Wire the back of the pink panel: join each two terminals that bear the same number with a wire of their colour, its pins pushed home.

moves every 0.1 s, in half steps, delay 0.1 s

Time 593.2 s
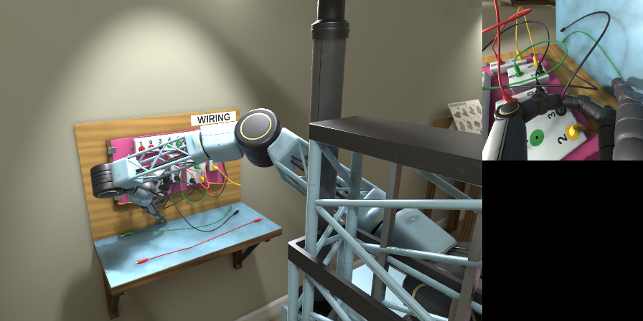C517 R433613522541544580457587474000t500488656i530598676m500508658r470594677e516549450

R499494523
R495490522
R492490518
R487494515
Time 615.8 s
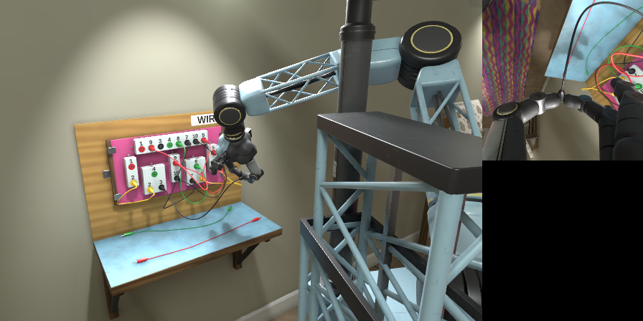C517 R500586490510586550421476556004t500484659i530596676m500511661r470594676e607502438

R441426493497470512500e493508510
R439438497498468514500e494516519
R440448501499466516500e494522526
R442460505500464517500e496530532
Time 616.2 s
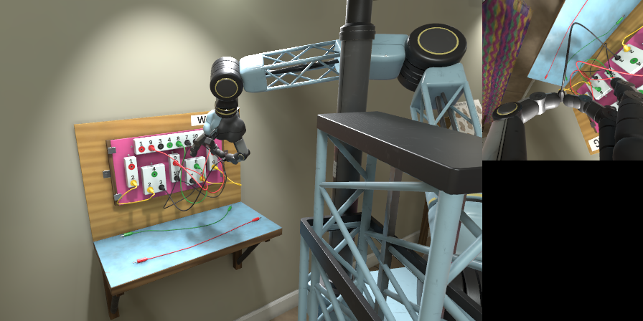C517 R487571489491587548413470539004t500484659i530596676m500511661r470594676e609503439

R443466509500464517500e495538538
R444468511500464517500e493544542
R442470512500464517500e488548545
R445472512500464520500e489552547
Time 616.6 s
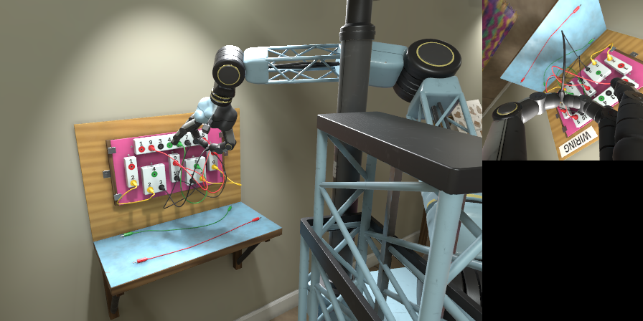C517 R474564490470585543410460516004t500484659i530596676m500511661r470594676e612510446

R446476514500464520500e488556548
R449482522502466523500e489564550
R451492525501468526500e490572551
R456500531501472529500e494580553
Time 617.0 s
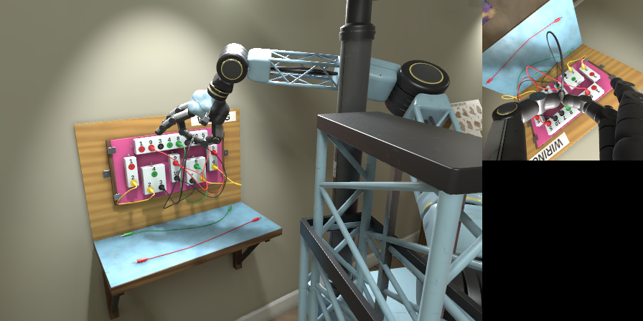C517 R462559493449579533415448494004t500484659i530596676m500511661r470594676e613522455

R458504535500474532500e495588555
R458508537502476533500e494598553
R460512541500476534500
R462516540500476532500
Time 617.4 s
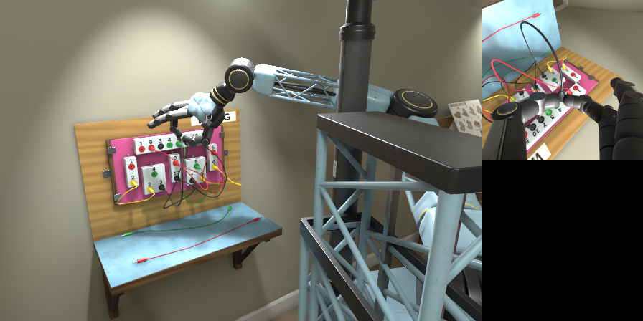C517 R452559500429567522430432480004t500484659i530596676m500511661r470594676e614539465

R464518538502478530500
R468522538501484526500
R471530535500488520500e462582530
R476534532499492513500e462566522
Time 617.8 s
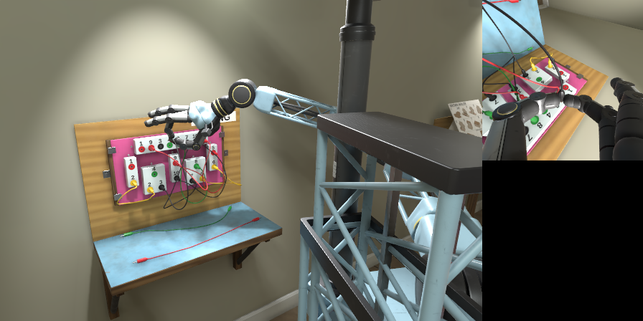C517 R444562508415552512447420471004t500484659i530596676m500511661r470594676e613560473

R479538530500496507500e464550516
R486536525
R490532520
R494522516
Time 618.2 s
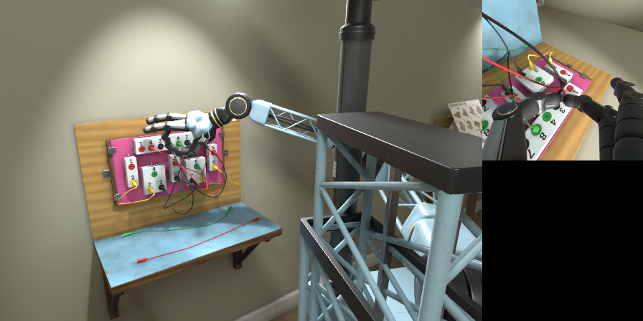C517 R439570514413548509452418469004t500484659i530596676m500511661r470594676e608572477

R497514510
R498508504
hold
hold
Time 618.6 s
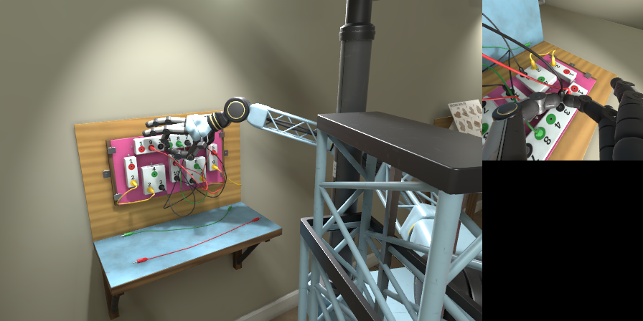C517 R438572516413548509452418469004t500484659i530596676m500511661r470594676e607573477

R498500511
R493500525
R489502533
R489502530e459508505
R491502521
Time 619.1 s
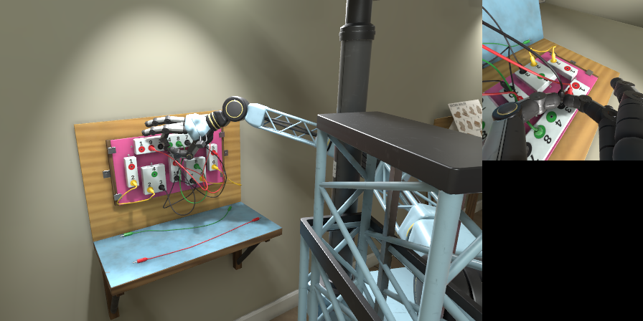C517 R437572520413548509452418469004t500484659i530596676m500511661r470594676e604574478

R490502514
R493500505500500500500
R501500502
hold
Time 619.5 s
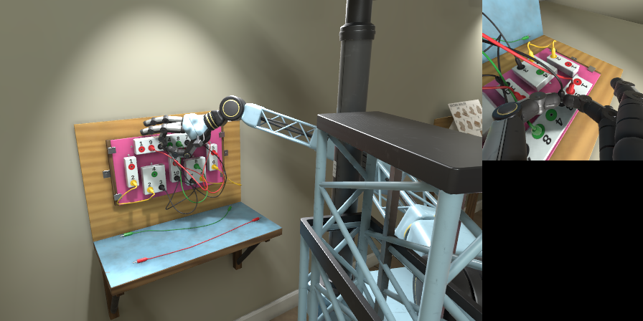C517 R435573523413548509452418470004t500484659i530596676m500511661r470594676e600575478

hold
hold
hold
hold
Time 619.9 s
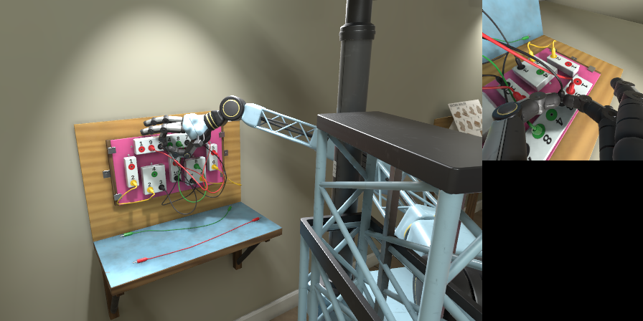C517 R435573523413548509452418470004t500484659i530596676m500511661r470594676e601575478

hold
R500500503
R495500503
R493502505
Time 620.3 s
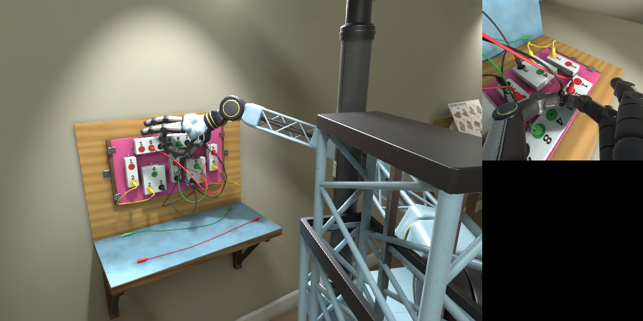C517 R435572523413548509452418470004t500484659i530596676m500511661r470594676e600575478

R495502503
R496502505
R496502505
hold
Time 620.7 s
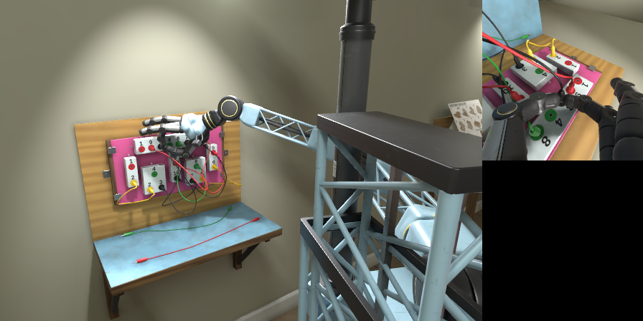C517 R433573524413548509452418470004t500484659i530596676m500511661r470594676e599575478

R499500506
R499500506
R499502506
R499500506
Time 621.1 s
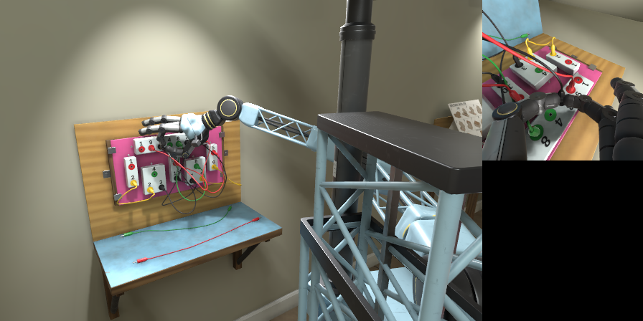C517 R433573525413548509451418470004t500484659i530596676m500511661r470594676e598575478

hold
R499502506
R499500506
R499500508
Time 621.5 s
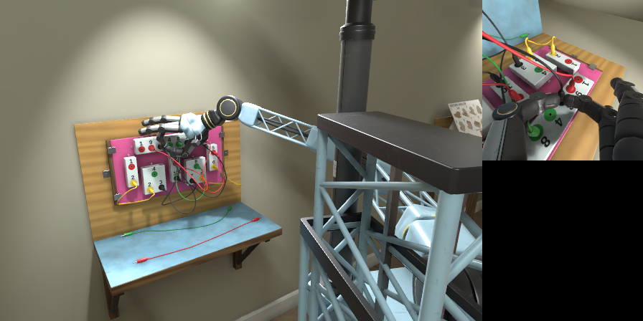C517 R432573525413548509451418470004t500484659i530596676m500511661r470594676e597575478

R497500510
hold
hold
hold
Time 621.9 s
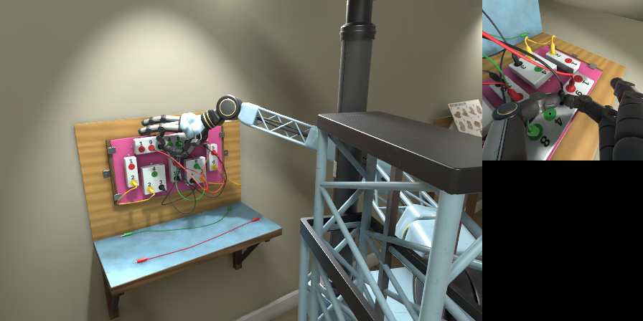C517 R432573526413548509451418470004t500484659i530596676m500511661r470594676e597575478

R499502506
Rt500517489i500501500m500475483r500502499
Rt500510493i500511494m500485489r500512494
Rt500501498i500520488m500499497r500522488
Rt500496499i500522486m500507499r500521487
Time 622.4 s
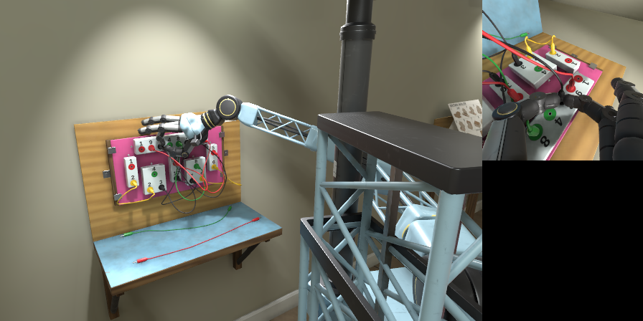C517 R432573526413548509451418470004t500484659i530598675m500511661r470598675e597575478

Rt500496499i500516489m500508500r500516489
Rt500495500i500512491m500508501r500511491
Rm500503501
Rt500497500
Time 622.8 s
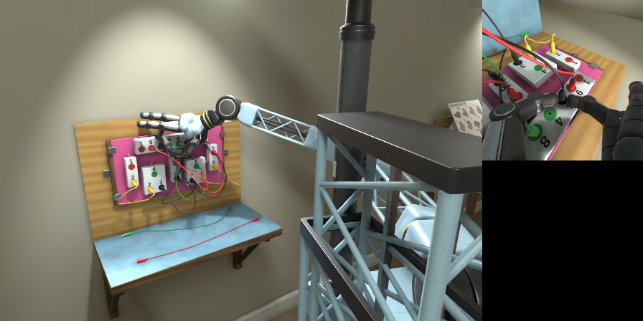C517 R432573526413548509451418470014t500480658i530621660m500518660r470621660e596575478

Rm500499500
R504502495t500499500r500501499
R506504488
R507506483e491502501
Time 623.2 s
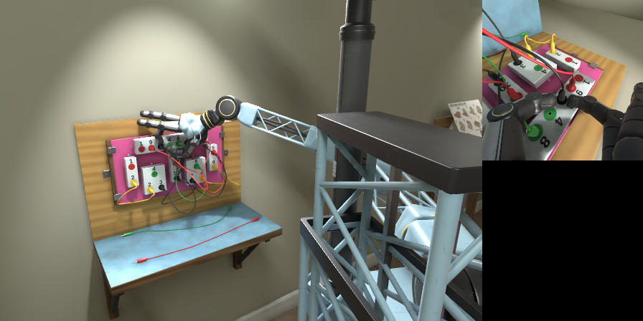C517 R432573526413548509452418470017t500478658i530625657m500518660r470624657e596575478

R508508480t500501500
R508508480t500502500
R509506481
R506506484
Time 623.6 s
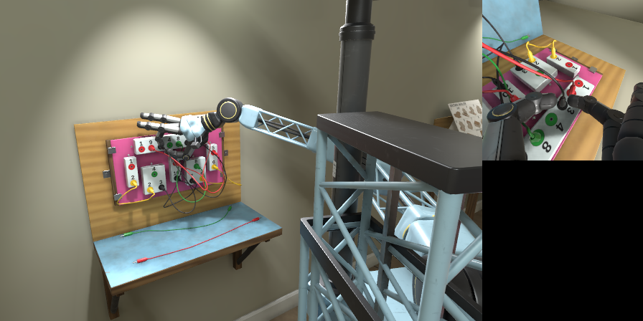C517 R433574523413548509452418470016t500479658i530625657m500518660r470625657e599576478

R505506489
hold
R503500498
hold
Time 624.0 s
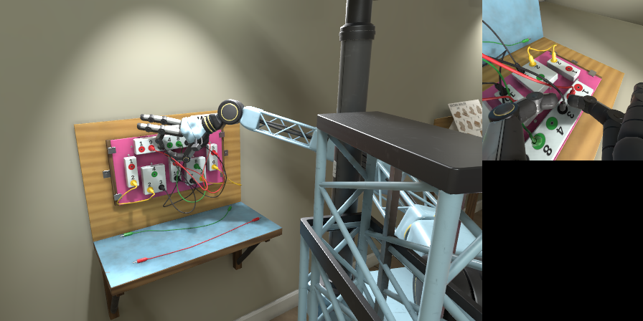C517 R433575520413548509452418470015t500480658i530625657m500518660r470625657e601575478

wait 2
R503500498t500502501m500497500
R502500496t500504501m500495500
Rt500504500m500495500
Rt500505500m500495500
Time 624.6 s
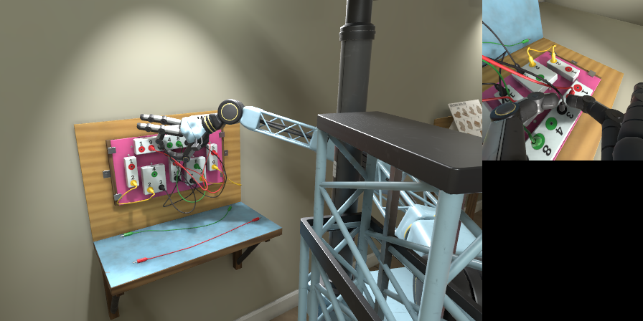C517 R433575520413548509452418470010t500482658i530625657m500515660r470625657e601575478

R500500503t500504500m500495500
R498502504t500504500m500495500
R496502508t500504500m500494500
R494504509t500504500m500494500
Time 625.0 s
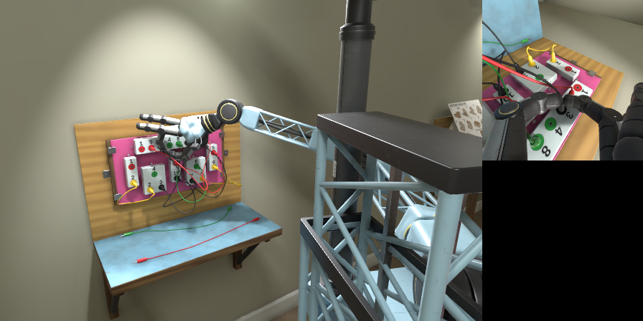C517 R433575520413548509452418470001t500486658i530625657m500510661r470625657e600575478

R494504512t500502498m500495497r500499501
R490504514t500509494i500497503m500486491r500494505
R490504514t500514491i500493506m500478485r500493506
R490506514t500515491i500492506m500476484r500492506
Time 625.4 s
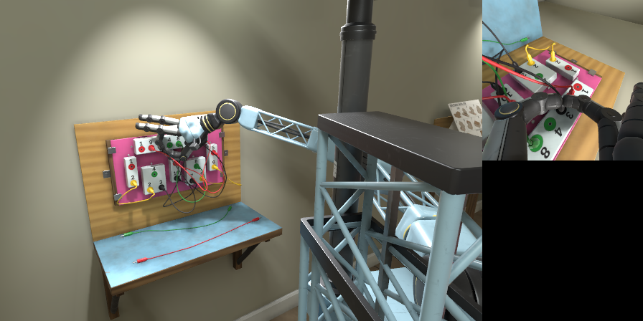C517 R432575521413548509452418470000t500488657i530623658m500508659r470622659e599575478

Ri500492506r500492506
R493504515i500492506r500492506
Ri500492505m500477486r500492505
Ri500492505r500492505
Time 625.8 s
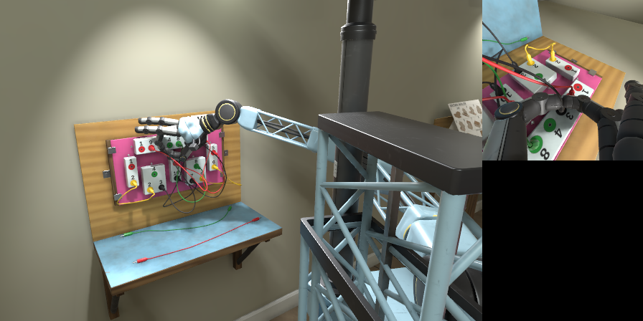C517 R431575521413548509452418470000t500488656i530613666m500508658r470612667e599575478

Ri500492505r500492505
R494498516i500492505r500492505
R494494519i500492505r500492505e462504502
R490494517i500493504r500493504
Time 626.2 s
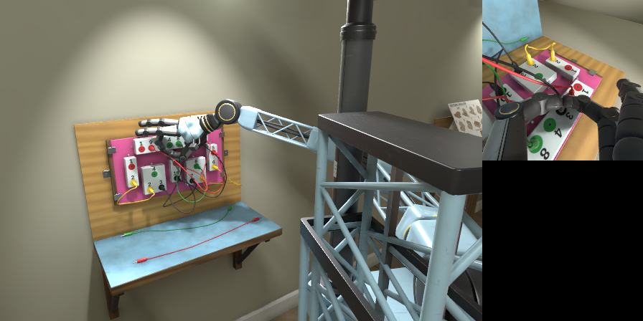C517 R431575521413548509451418470000t500488656i530603672m500508658r470602673e599575478

R486496515
R485500513
R485506513
R489512515
